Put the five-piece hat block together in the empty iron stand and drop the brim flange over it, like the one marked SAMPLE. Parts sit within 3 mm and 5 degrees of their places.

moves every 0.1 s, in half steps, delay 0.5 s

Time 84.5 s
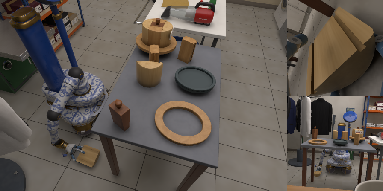C550 R378872399591525467477597509104t500443649i553531648m446531648e339779437

Rt500509500
hold
hold
Rt500517497
R500498500500502502500t500517497
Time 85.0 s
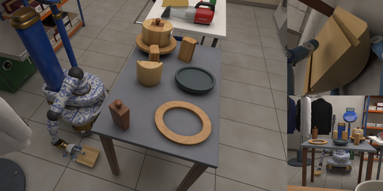C550 R378872399591525467477597509084t500462650i548527649m451528649e339779437

R502494500501502504500t500517496
R504490499502500508500t500518494i497495500
R506486499505498513500t500519493i498493500m503493500e516456471
R507480496507500519500t500521491e522438464
R511472495510500524500
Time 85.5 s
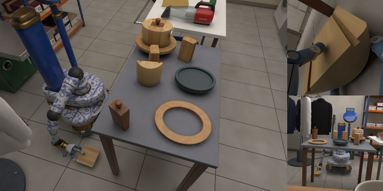C550 R378872399591525467477597509076t500475650i548527649m450528649e339779437

R515466494511498530500
R520462491513498536500
R526460489513498538500
R530458489516498541500
R534458488517500543500
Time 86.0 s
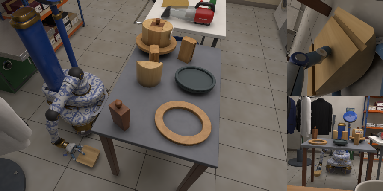C550 R379869398588534467469594511075t500485649i550534648m449534648e342770431

R538462487517500543500
R542464486515498546500
R543468483515498546500
R545470483517500543500
R545472483517500543500
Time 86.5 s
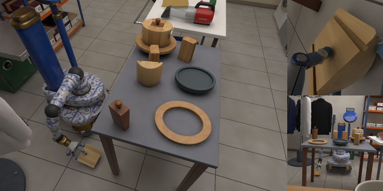C550 R385860396573562472441578521076t500486648i551535648m448535648e356742422

R546472485515498544500
R540472486512498542500
R533470492512500540500
R528468495513500538500
R523468501513500536500
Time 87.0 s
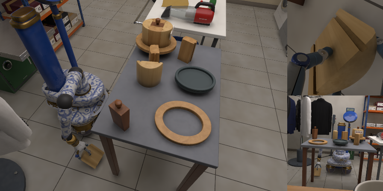C550 R395852393543589483417546531076t500487648i551534648m447535648e383720423

R517466502512500534500
R513466503510500533500
R509468504509500527500
R507474504507500519500
R503480503505500513500
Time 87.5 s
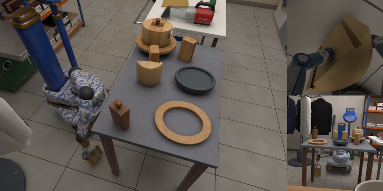C550 R404846391508600496406509534076t500489648i552533648m445534648e415716435

R500486502
hold
hold
hold
R499478506502496500500
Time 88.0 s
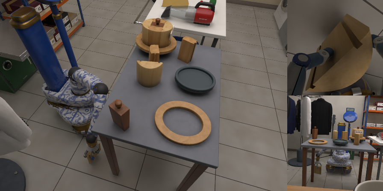C550 R406838392484599504407484534076t500489648i552533648m445534648e432722447

R497456513501494498500
R495432520499494496500
R494420524499492496500
R494412528501490496500
R493410529501490496500
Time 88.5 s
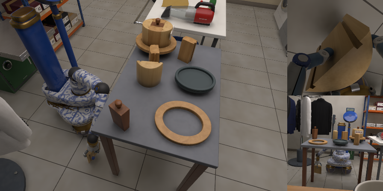C550 R406836392481598505408481533076t500489648i552533648m445534648e433722448

R493408529501490494500
R495408530501490494500
R493408529501490496500
R493410529501490496500
R494412528501490496500e473444552
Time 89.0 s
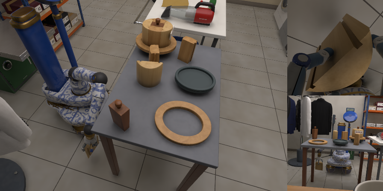C550 R405817398486599503405485526076t500489648i552533648m445534648e431705455

R494416526501492496500
R495432520499492496500
R496452515
R498474509502498500500
hold
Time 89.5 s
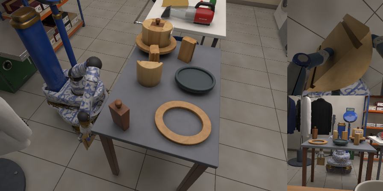C550 R403794406492600500402492517076t500489647i552533648m445534648e424685468

hold
hold
hold
R500494500
R500490500
